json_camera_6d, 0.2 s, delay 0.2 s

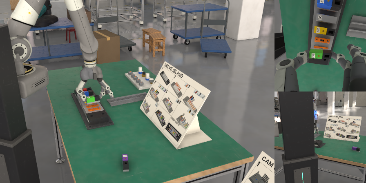R -236 28 1577, -1 91 42, 89 -19 42, 63, tips 0 -44 175, 30 95 176, 0 42 178, -30 98 175. Base. Camera 809, 0 -91 -42
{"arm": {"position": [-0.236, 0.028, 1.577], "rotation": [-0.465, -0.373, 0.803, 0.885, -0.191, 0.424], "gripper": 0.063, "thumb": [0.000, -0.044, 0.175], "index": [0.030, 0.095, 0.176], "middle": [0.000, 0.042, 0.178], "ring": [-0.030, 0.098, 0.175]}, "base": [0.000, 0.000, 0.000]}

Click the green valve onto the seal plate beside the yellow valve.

{"arm": {"position": [-0.244, 0.029, 1.614], "rotation": [-0.378, -0.392, 0.839, 0.926, -0.156, 0.344], "gripper": 0.048, "thumb": [0.000, -0.010, 0.166], "index": [0.030, 0.095, 0.176], "middle": [0.000, -0.007, 0.160], "ring": [-0.030, 0.098, 0.175]}, "base": [0.000, 0.000, 0.000]}
